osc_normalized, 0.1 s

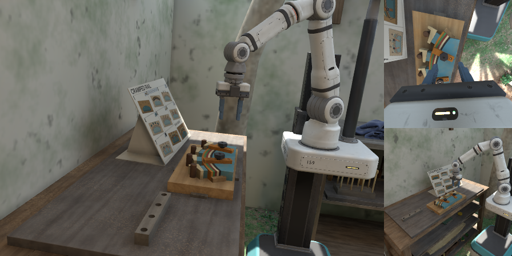R 311 -371 213, 0 -1 -100, -27 96 -1, 50. Base. Camera 1470 -314 457, -96 -16 -25, -18 98 7

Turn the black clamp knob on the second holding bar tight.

[-0.009, 0.018, 0.042, 0.000, 0.000, 0.000, 0.08, 0.000, 0.000, 0.000]
